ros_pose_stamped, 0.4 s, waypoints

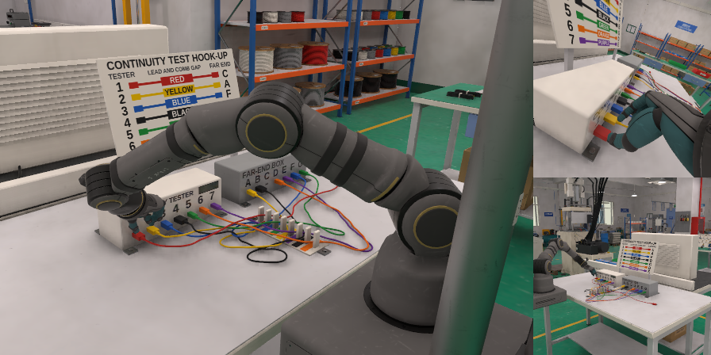R 585 146 64, 45 -9 -89, -1 -100 10, 14, tips 12 20 104, 13 58 105, 6 36 59. Base. Camera -179 617 525, 62 -69 -37, -73 -68 3
pose: {position: {x: 0.5855, y: 0.1458, z: 0.0642}, orientation: {x: 0.972, y: 0.004, z: 0.231, w: 0.049}}
gripper: {position: 0.0135}
thumb: {thumb_x: 0.0121, thumb_y: 0.0205, thumb_z: 0.1039}
index: {index_x: 0.0127, index_y: 0.0576, index_z: 0.1053}
middle: {middle_x: 0.0056, middle_y: 0.0356, middle_z: 0.0593}
base: {forward: 0.0000, left: 0.0000, turn_left: 0.000}

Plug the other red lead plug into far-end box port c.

pose: {position: {x: 0.5510, y: 0.0774, z: 0.1014}, orientation: {x: 0.962, y: -0.149, z: 0.218, w: 0.074}}
gripper: {position: 0.0130}
thumb: {thumb_x: 0.0127, thumb_y: 0.0216, thumb_z: 0.1046}
index: {index_x: 0.0126, index_y: 0.0572, index_z: 0.1052}
middle: {middle_x: 0.0056, middle_y: 0.0366, middle_z: 0.0623}
base: {forward: -0.0001, left: 0.0002, turn_left: 0.000}
